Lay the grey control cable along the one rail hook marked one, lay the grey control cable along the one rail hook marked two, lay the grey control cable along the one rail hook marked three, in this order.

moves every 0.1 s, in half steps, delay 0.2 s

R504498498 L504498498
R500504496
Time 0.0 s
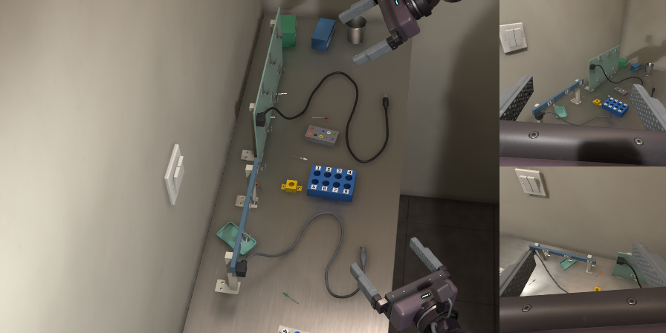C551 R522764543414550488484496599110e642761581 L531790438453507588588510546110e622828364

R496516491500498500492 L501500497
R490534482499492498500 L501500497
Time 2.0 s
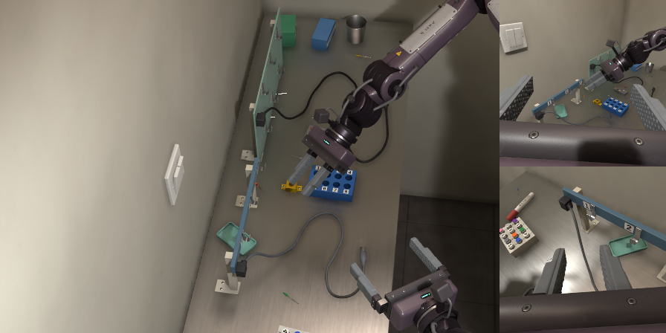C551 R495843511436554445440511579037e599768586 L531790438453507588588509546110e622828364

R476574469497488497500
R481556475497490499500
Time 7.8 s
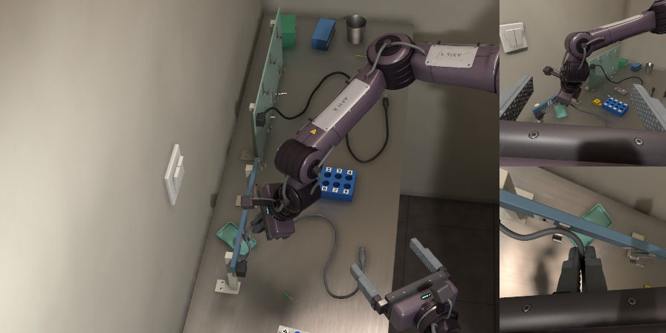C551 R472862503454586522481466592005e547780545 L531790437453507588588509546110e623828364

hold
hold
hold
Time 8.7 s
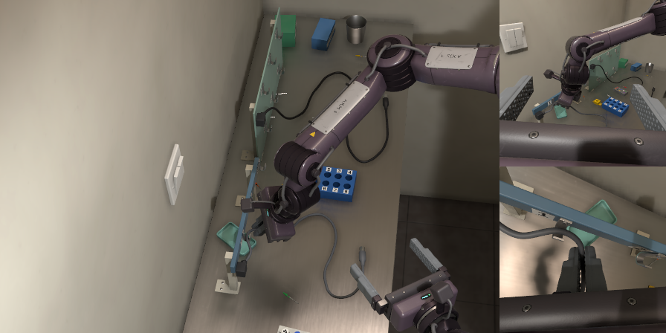C551 R472866503456588521480468592005e547781545 L531790437453507588588509546110e623828364

hold
hold
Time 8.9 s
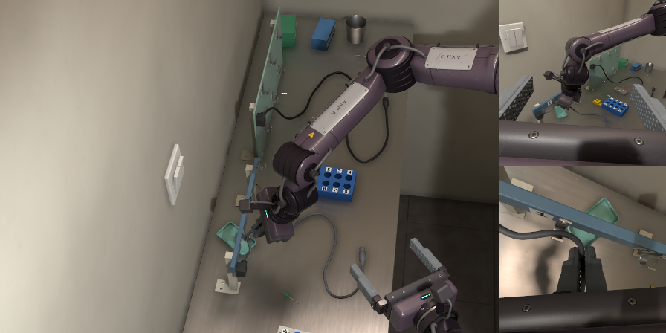C551 R472867503458588521479468593005e547781545 L531790437453507588588509546110e623828364

R503498501500500500517
hold
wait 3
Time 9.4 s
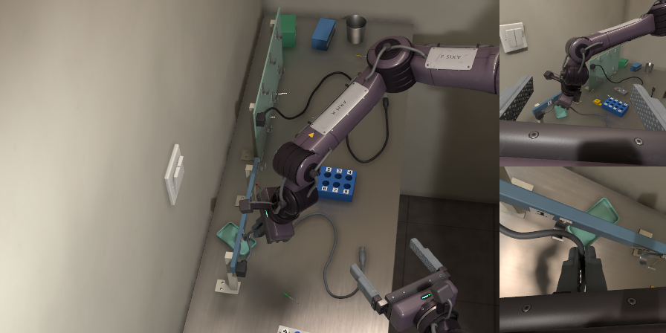C551 R472867503458588521479468593005e547781545 L531790437453507588588509546110e623828364

hold
R506492498
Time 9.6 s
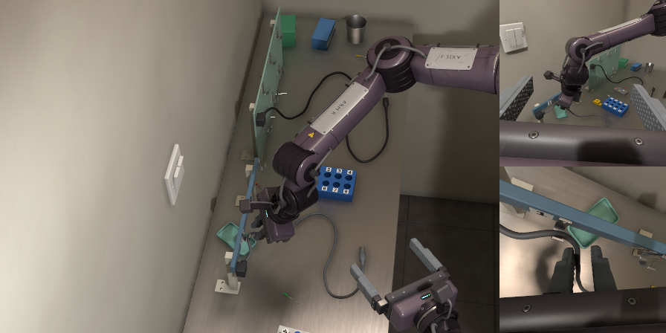C551 R472867503458588521479468593022e547781545 L531790437453507588588509546110e623828364

R509482496
R521474498498500501500e504488514
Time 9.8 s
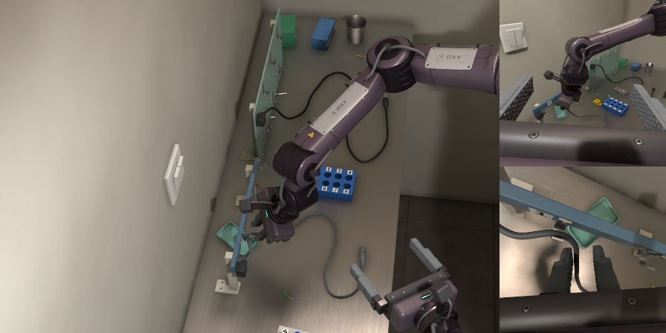C551 R472867503458588521479468593022e547781545 L531790437453507588588509546110e623828364

R535472505493498503500e517482541
R548488521484496509500
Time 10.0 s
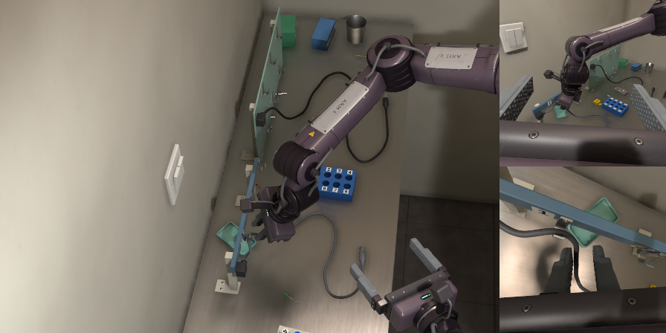C551 R473865503457588521479468593022e547781545 L531790437453507588588509546110e623828364

R556514540477496512500
R561534553471494514500
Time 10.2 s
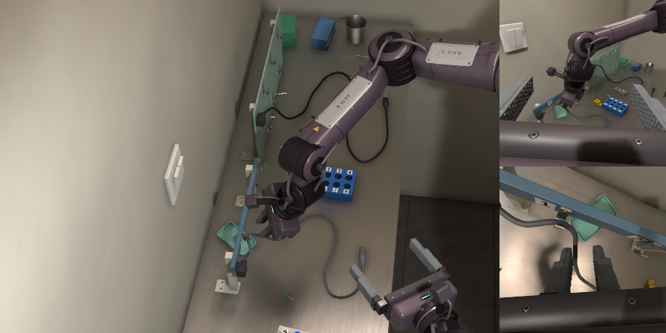C551 R476862503456588518479470593022e549779549 L531790437454507588588509546110e623827364

R562540554468492518500
R560540555470492517500
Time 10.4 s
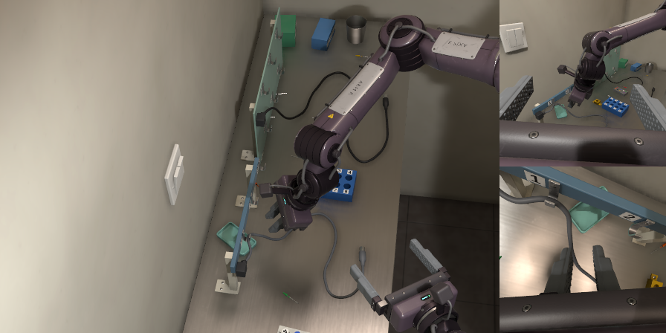C551 R482863507452587511479477595022e556779560 L531790437454507588588509546110e623828364

R559542553473494513500
R555546549479496511500
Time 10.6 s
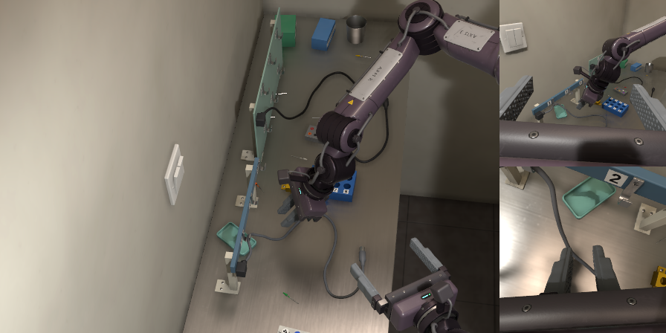C551 R488868513447585499478487597022e569779571 L531789438454507588588509546110e623828364

R549550545488496507500 L501500497
R537544537
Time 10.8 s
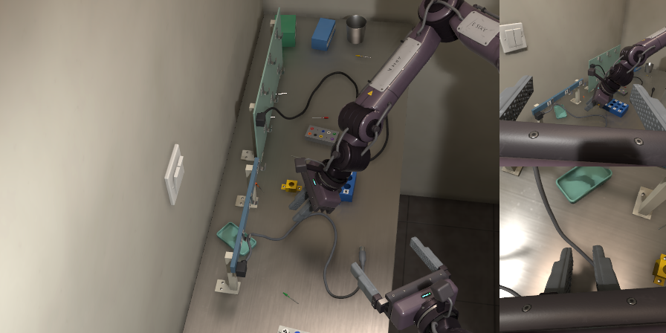C551 R495872519443581490476496597022e579778578 L531789438454507588588510546110e623828364

R526532526
R516518513
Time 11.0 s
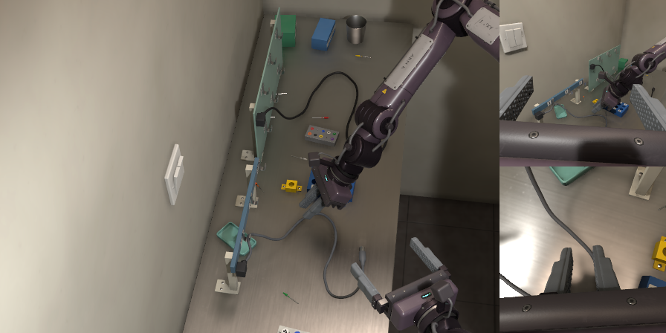C551 R500878524441579485475500597022e585778580 L531789438453507588588510546110e622828364

R508506503
hold
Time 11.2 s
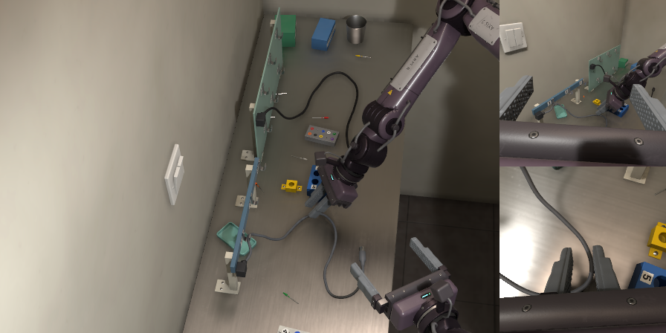C551 R503882527441579484474500597022e587779581 L531790438453507588588509546110e622828364

hold
hold
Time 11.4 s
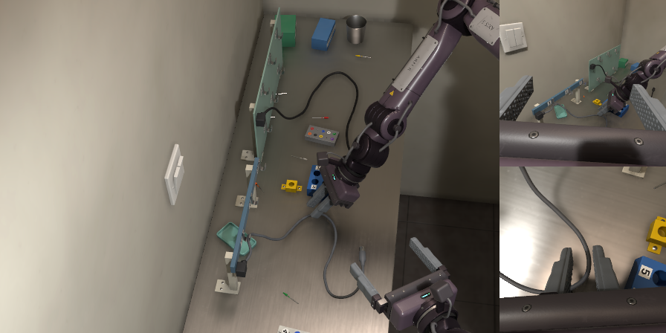C551 R504883528441579484474500597022e588779581 L531790438453507588588509546110e622828364

hold
hold
R501498497
hold
R501498497
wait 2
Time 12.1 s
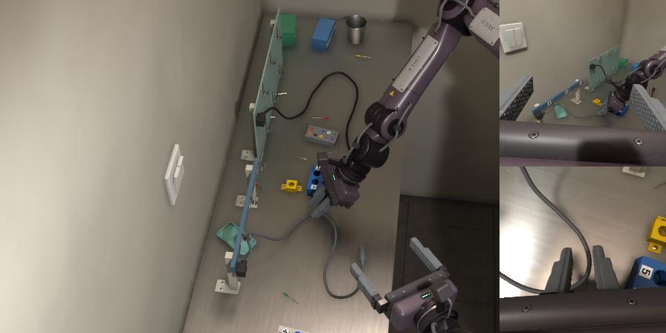C551 R504883528441579484475500597022e588779581 L531790438453507588588509546110e622828364

R503500501501504502500
R503506503501512502500
R503510503500516500500
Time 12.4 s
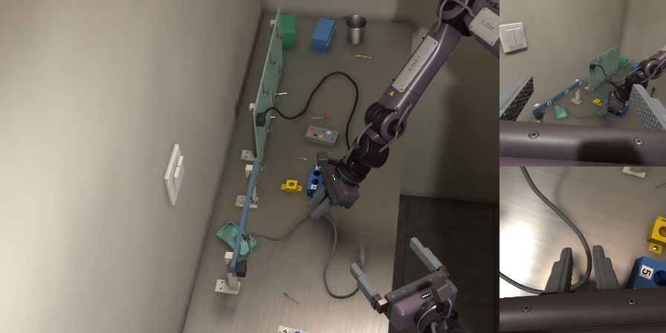C551 R504883528440579485475500597022e587779581 L531790438453507588588509546110e622828364

R502508504500516500500
R504508505500516500500
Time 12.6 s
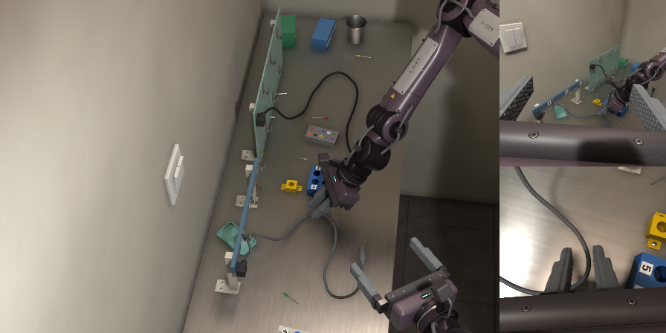C551 R504884528440579488480500598022e587780581 L531790438453507588588509546110e622828364

R504510505500512500500
R503510501500508500500
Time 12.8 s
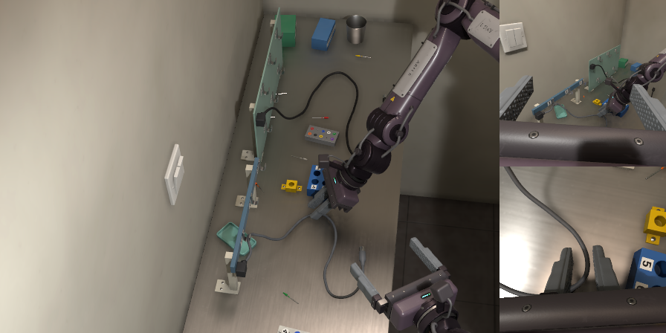C551 R504885529439579491486500599022e587781580 L531790438453507588588509546110e622828364

R502510499
R502510499
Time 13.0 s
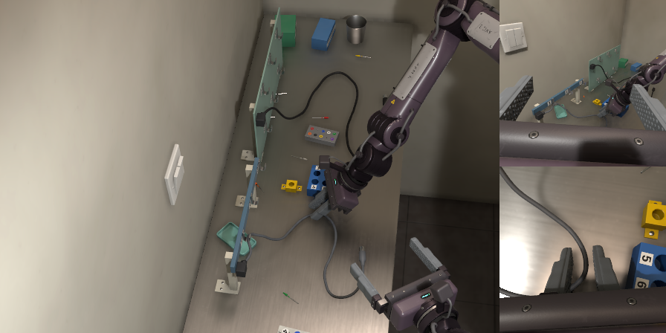C551 R504886529439579494490500600022e586782580 L531790438453507588588509546110e622828364

R502510499
R502498499
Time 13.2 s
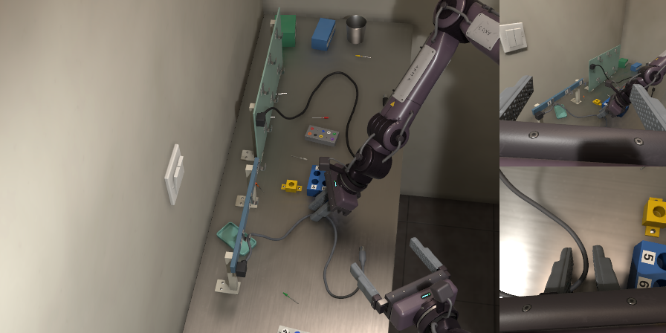C551 R504887529439579494491500600022e586783579 L531790438453507588588509546110e622828364

hold
hold
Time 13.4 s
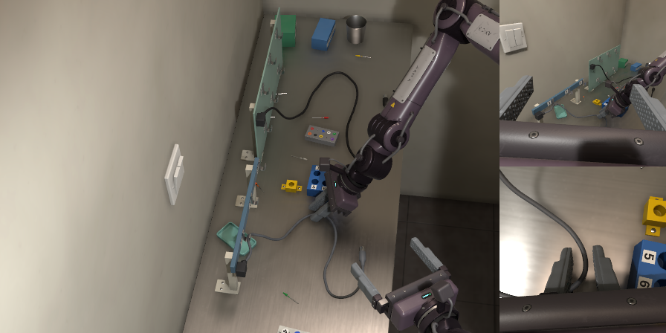C551 R504888529438579494491500600022e585783579 L531789438453507588588510546110e622827364

hold
hold
